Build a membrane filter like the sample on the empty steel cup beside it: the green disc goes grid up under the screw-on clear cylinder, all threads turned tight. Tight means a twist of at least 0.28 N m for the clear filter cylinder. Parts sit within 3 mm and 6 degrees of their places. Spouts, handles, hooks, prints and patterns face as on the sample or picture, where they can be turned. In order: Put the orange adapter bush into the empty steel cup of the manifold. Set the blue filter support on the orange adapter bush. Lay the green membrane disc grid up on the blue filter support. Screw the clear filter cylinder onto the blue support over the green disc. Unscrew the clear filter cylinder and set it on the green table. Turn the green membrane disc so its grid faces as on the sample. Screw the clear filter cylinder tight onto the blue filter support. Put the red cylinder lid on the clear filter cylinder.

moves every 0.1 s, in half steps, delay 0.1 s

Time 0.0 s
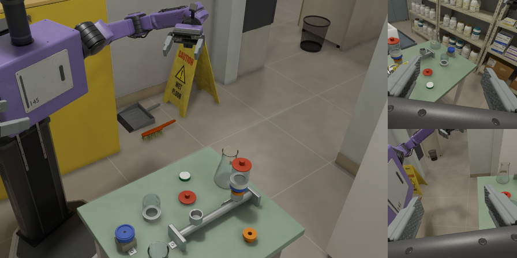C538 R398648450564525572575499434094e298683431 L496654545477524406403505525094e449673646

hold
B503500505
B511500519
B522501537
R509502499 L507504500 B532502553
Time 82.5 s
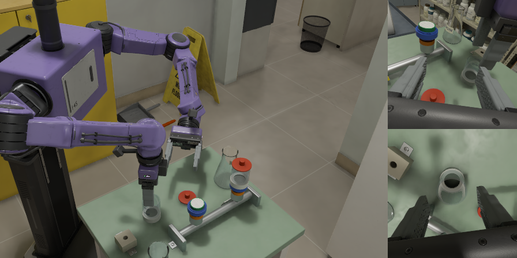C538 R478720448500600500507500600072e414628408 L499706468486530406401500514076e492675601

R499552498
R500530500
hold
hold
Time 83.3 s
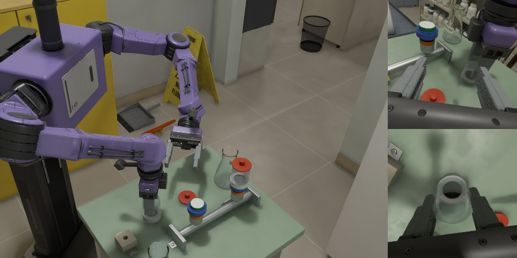C538 R479726448500600500507500600051e417631408 L499706468486530406401500514076e492675601

R500496500
R500480500500506500500
R500460500500514500500
R501436502500526500500
R500420500500536500500e473466507
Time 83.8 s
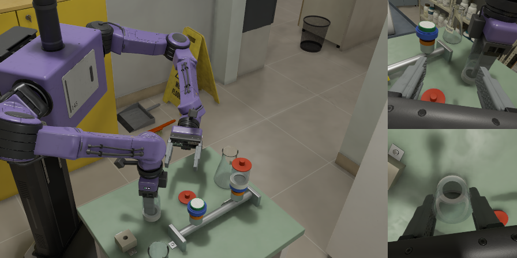C538 R479723448500600500512500599051e414629408 L499706468486530406401500514076e492675601

R504412499500542500500
R509410497500544500500 L499500498500498500500
R520414491500544500500 L502502482502488499500
R532418487501546502500 L506504462500478500500
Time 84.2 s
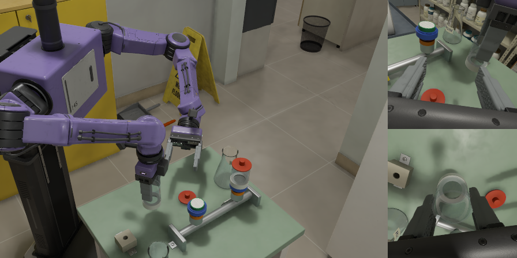C538 R480708447500600500536500593051e410623410 L499706468487530406401500514076e492674600

R544428481501546502500 L509506444500468500500
R555438475500546500500 L512508435501462502500
R566450469500546500500 L518508435500458500500e497356374
R573460467498546501500 L523510437502456499500e480372361
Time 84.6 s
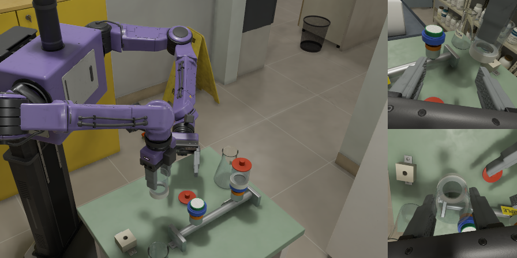C538 R489694443500600500563500578051e413620413 L500708457506530405400499493076e495656585

R578466467500544500500 L528512440501454497500
R579474467499544498500 L528514440501454497500
R581482466499546498500 L529516444502456499500
R577492465497544499500 L527516444502460499500
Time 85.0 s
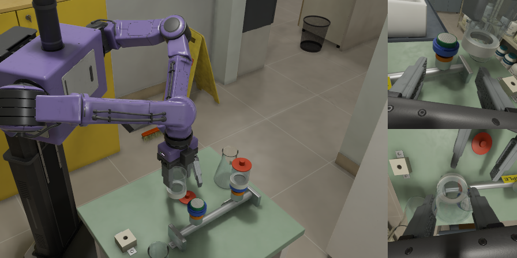C538 R500690438499600501579500561051e422620419 L504709447528530409404499471076e489643563

R562508472499538498500 L529518442502472499500
R544520481499530498500 L527520438
R524520490499520498500 L527520442500494500500
L522516452
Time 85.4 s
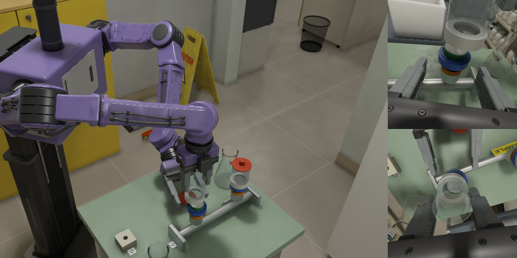C538 R511692433500600500591500541051e429623422 L510713436542531414410500456076e484646551

L513510470
hold
hold
hold
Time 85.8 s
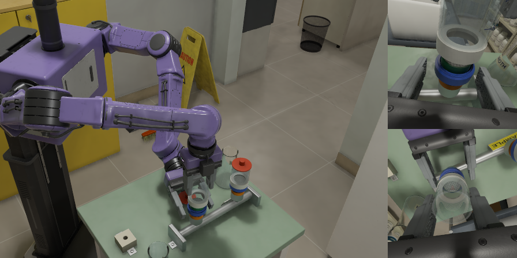C538 R511692433500600500592500540051e429623422 L512714432542531414410500456076e483649548

R500500500 L500502500
hold
R500502500 L500502500500500500486
R500504500
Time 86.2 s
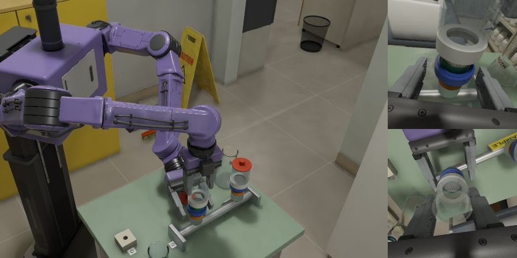C538 R511692433500600500592500540051e429623422 L512715432542531414410500456063e483649548

R499508503 L498502501500500500481
R499510503
R499512503500498500500 L498500501500500500497
R498512501 L500500500
